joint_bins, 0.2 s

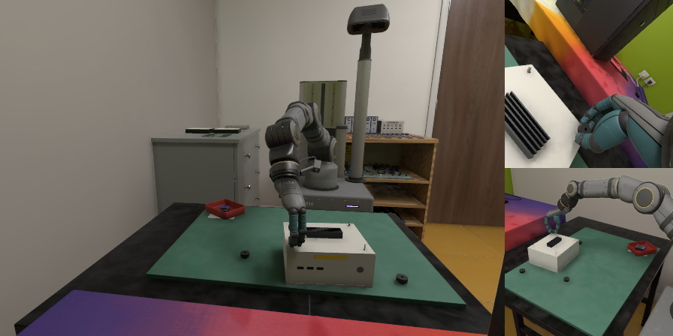R joints 20 54 17 50 3 44 -28, 686 -81 765, 0 0 -100, 98 21 0, 14, tips 13 26 104, 20 52 105, 5 53 105. Torso joints 337. Base. Camera 1182 -65 1010, -96 -19 -21, -20 98 0

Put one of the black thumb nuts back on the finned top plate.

128 128 128 128 128 128 128 1 128 128 128 128 128 128 128 128 128 128 128 128 128
